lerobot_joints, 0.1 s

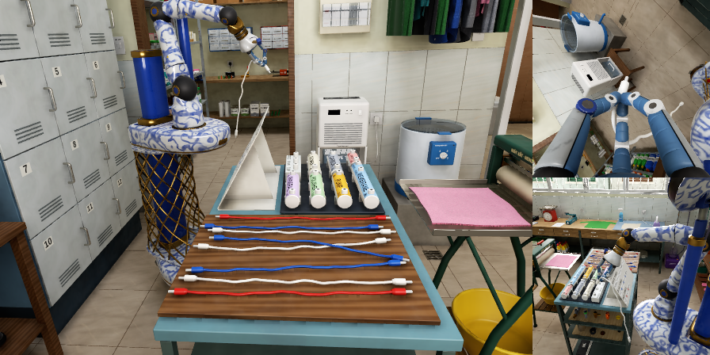R joints 3 -26 20 125 44 58 141, 327 242 1219, 27 57 -78, -70 -44 -56, 0, tips 0 -8 148, 5 3 147, -8 7 148. Torso joints 563. Base. Camera 1287 -1193 1345, -52 77 -37, 84 55 -4
{"j1.pos": 3.2, "j2.pos": -25.6, "j3.pos": 19.8, "j4.pos": 125.4, "j5.pos": 44.4, "j6.pos": 58.0, "j7.pos": 141.2, "grip.pos": 0, "thumb_x.pos": 0.0, "thumb_y.pos": -7.8, "thumb_z.pos": 147.7, "index_x.pos": 4.9, "index_y.pos": 3.2, "index_z.pos": 146.9, "middle_x.pos": -7.7, "middle_y.pos": 6.5, "middle_z.pos": 148.4, "t1.pos": 562.6, "forward.pos": 0.0, "left.pos": 0.0, "turn_left.pos": 0.0}

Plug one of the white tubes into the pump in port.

{"j1.pos": 3.2, "j2.pos": -25.6, "j3.pos": 19.8, "j4.pos": 125.4, "j5.pos": 44.3, "j6.pos": 58.1, "j7.pos": 141.3, "grip.pos": 0, "thumb_x.pos": 0.0, "thumb_y.pos": 0.0, "thumb_z.pos": 143.5, "index_x.pos": -2.7, "index_y.pos": -1.5, "index_z.pos": 142.1, "middle_x.pos": 2.9, "middle_y.pos": -1.7, "middle_z.pos": 142.1, "t1.pos": 562.6, "forward.pos": 1.0, "left.pos": 7.1, "turn_left.pos": -1.3}
